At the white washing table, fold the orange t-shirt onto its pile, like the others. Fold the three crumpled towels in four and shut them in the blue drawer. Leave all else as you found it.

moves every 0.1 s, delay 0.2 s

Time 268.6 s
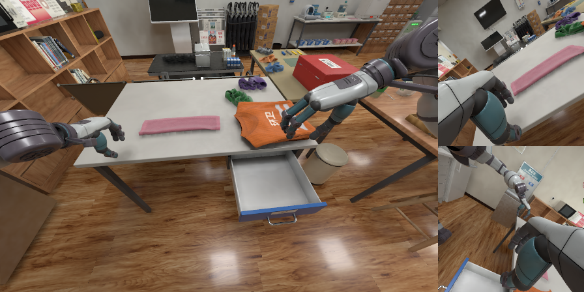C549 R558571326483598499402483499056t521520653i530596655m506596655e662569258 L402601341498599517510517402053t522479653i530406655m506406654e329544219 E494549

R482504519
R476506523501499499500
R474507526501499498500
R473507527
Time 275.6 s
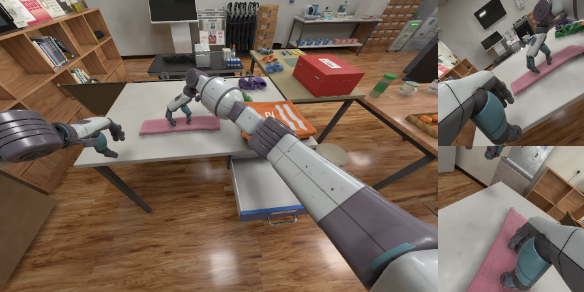C549 R446631410500600500401500490056t521520653i530596655m506596655e540582330 L402601341498598517510517402053t522479653i530406655m506406654e329544219 E494549

R500504500
hold
hold
Ri499501500
Rm500502500
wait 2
Rt500504500i500497500m500497501
R500504500t500505500i500495500m500496501
Rm500496500
Rt500505500i501495500m500495500
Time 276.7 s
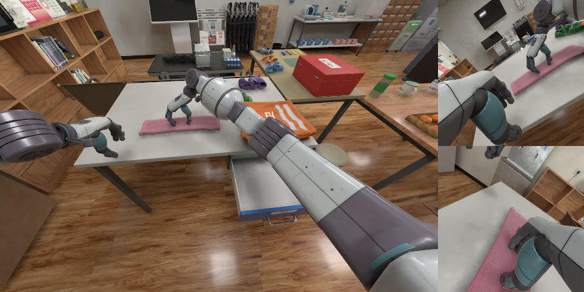C549 R445632410500600500401500490057t521519653i529596655m506596654e540582330 L402601341498598517510517402053t522479653i530406655m506406654e329544219 E494549

Ri501495500m500495500
R501505501t500505500i500495500m500495500
Ri500495500m500495500
Rt500505500i500495500m500495500
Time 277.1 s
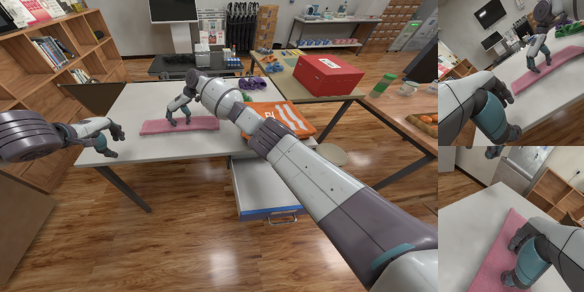C549 R445632410500600500401500490048t521523653i530591655m506591654e540582330 L402601341498598517510517402053t522479653i530406655m506406654e329544219 E494549

R501504500t500506500i500495500m500495500
Ri500495500m500495500
R501505500t501506500i500494500m500495500
Rt501506500i500494500m500495500
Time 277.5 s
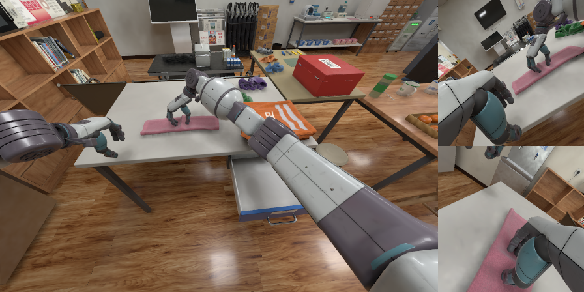C549 R445632410500600500401500490040t521526654i530586655m506586654e540582330 L402601341498598517510517402053t522479653i530406655m506406654e329544219 E494549

Rt501507500i500494500m500495500
Rt500507499i500494499m500495500
Rt500507499i500493499m500495500
Rt500507499i500494500m500495500
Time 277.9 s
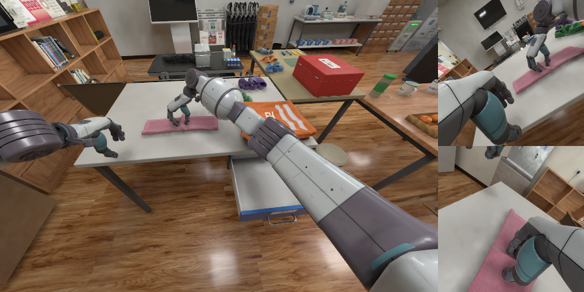C549 R445632410500600500401500490029t521531654i530580655m506580654e540583330 L402601341498598517510517402053t522479653i530406655m506406654e329544219 E494549

Rm500495500
R501504501t500506500i500495500m500495500
Rt501506500i500493499m500495500
Rt500502500i500492499m500495500
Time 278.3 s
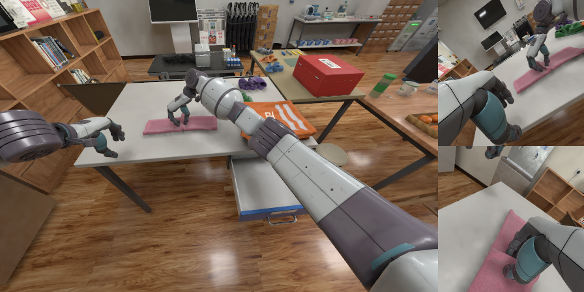C549 R445632410500600500401500490019t521536653i530575655m506575655e540582330 L402601341498598517510517402053t522479653i530406655m506406654e329544219 E494549

Ri500492499m500494500
Ri500493499m500494499
Ri500493499m500494499
Ri500498499m500494499
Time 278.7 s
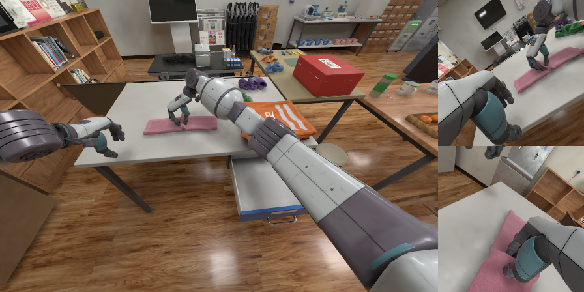C549 R445632410500600500401500490014t521537654i530570655m506570655e540582330 L402601341498598517510517402053t522479653i530406655m506406654e329544219 E494549

Rm500494500
Rm500494500
Rt501510498i500494499m501498499
Rt502521494i499487496m501495496
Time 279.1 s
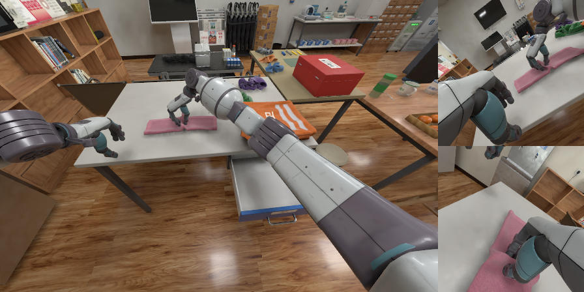C549 R445632410500600500401500490011t521536654i530568655m505565655e540582330 L402601341498598517510517402053t522479653i530406655m506406654e329544219 E494549

Rt503531490i499481492m501492494
R501505500t503531489i499481492m501491495
hold
hold
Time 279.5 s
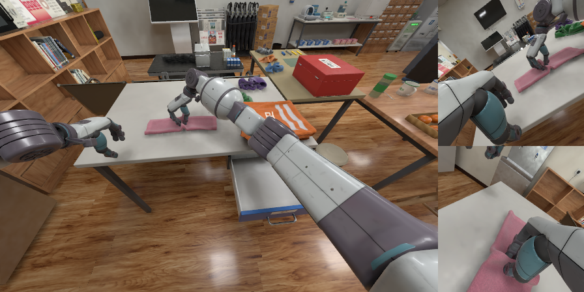C549 R445632410500600500401500490005t521539653i530565654m506564654e540582330 L402601341498598517510517402053t522479653i530406655m506406654e329544219 E494549

hold
Rt503530490m500491496
hold
Ri497483493
Rt503531489m501490495
Ri497482492
hold
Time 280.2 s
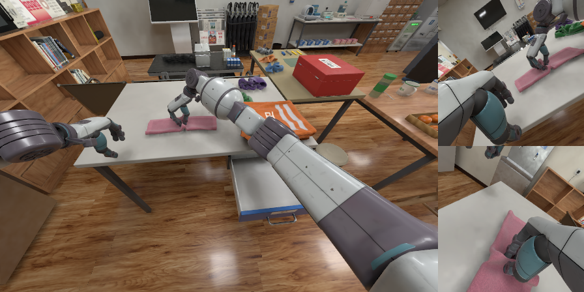C549 R446632410500600500401500490004t521539654i532563655m506564654e540582330 L402601341498598517510517402053t522479653i530406655m506406654e329544219 E494549

hold
R500504500i492486494
hold
hold
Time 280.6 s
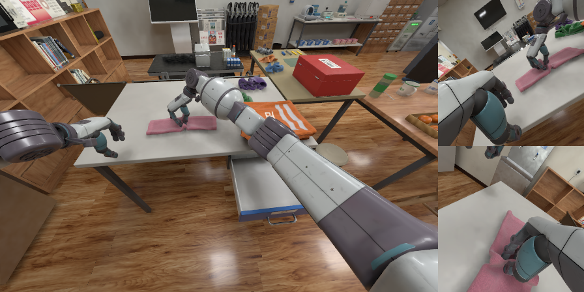C549 R446632410500600500401500490002t521540654i537560653m507564654e540582330 L402601341498598517510517402053t522479653i530406655m506406654e329544219 E494549

Ri498483492
Ri499482492
hold
R500505500i494486493
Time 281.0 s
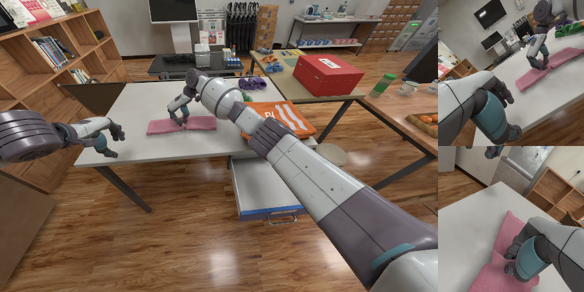C549 R446632410500600500401500490002t520540653i533562654m507563654e540582330 L402601341498598517510517402053t522479653i530406655m506406654e329544219 E494549

hold
R500504500
Ri498483493
hold
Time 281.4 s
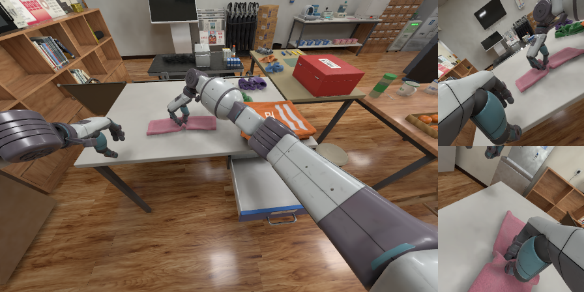C549 R445632410500600500401500490002t518541653i529562654m507563654e540582330 L402601341498598517510517402053t522479653i530406655m506406654e329544219 E494549

Ri501482492
R500505501t507531489m500490496
hold
hold
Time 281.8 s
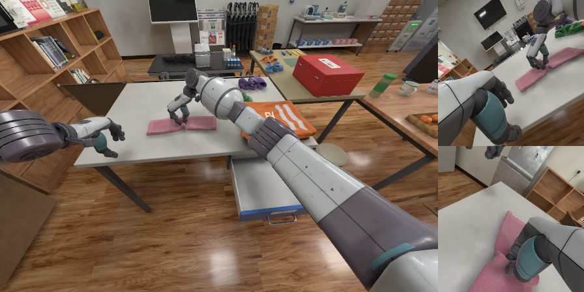C549 R445631410500600500401500490002t517540653i526562654m507563654e540582330 L402601341498598517510517402053t522479653i530406655m506406654e329544219 E494549

hold
R500500501
R500498501
R501493501
R501487501
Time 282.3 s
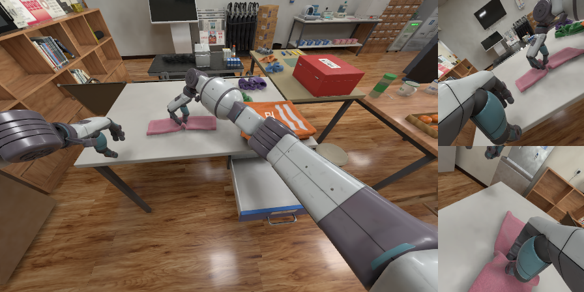C549 R445631410500600500401500490002t517540653i526562654m506563654e540582330 L402601341498598517510517402053t522479653i530406655m506406654e329544219 E494549

R500480501
R500478500
R500478499
R500478500
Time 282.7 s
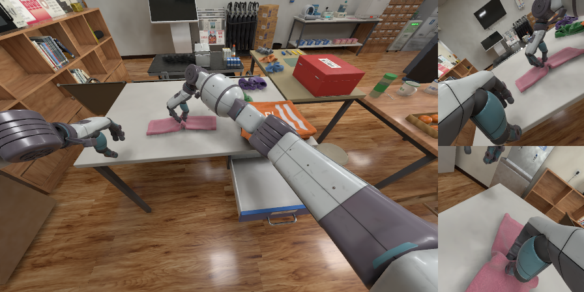C549 R446626410500600500401500490002t517540653i526562654m506563654e540580331 L402601341498599517510517402053t522479653i530406655m506406654e329544219 E494549

R500477500
R501477499
R501478498
R501478498
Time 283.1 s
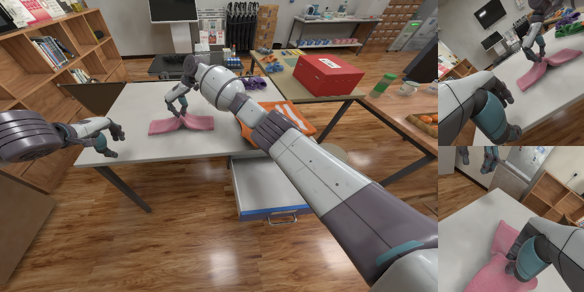C549 R446617410500600500401500490002t517540653i526562654m506563654e541577332 L402601341498599517510517402053t522479653i530406655m506406654e329544219 E494549

R500477499
R501477499
R501478498e504488504
R501478498
